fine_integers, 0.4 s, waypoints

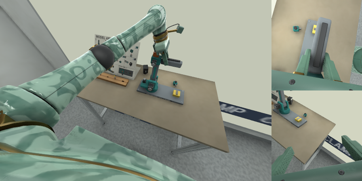R 290 -474 351, 77 40 -50, 61 -69 38, 110. L 606 21 276, -1 -45 -90, -100 0 1, 27. Base. Head 21 52. Camera 125 23 581, 57 22 -79, 36 -93 0
29045,-47352,35128,-24131,-12259,-15670,11000,60550,2069,27560,19598,-19647,4558,2729,0,0,0,3673,9088

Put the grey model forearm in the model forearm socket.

29011,-47113,35243,-24149,-12293,-15675,11000,60688,3289,27581,19709,-19684,4411,2148,-4,12,10,3669,9088
